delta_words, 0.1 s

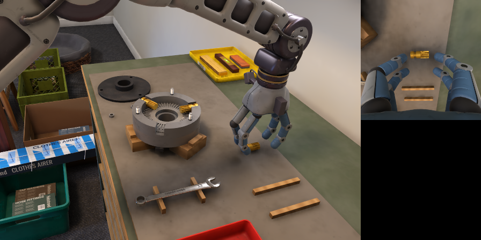R 193 432 564, -1 100 0, 94 1 35, 55, tips 18 -36 146, 18 36 147, -18 35 147, -18 -35 147. Base. Camera 483, 2 56 83, 100 -4 0

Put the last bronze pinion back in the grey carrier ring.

R left 1 down 2 near 1 tipaway 0 open 1t500500500i500500500m500499500r500500500
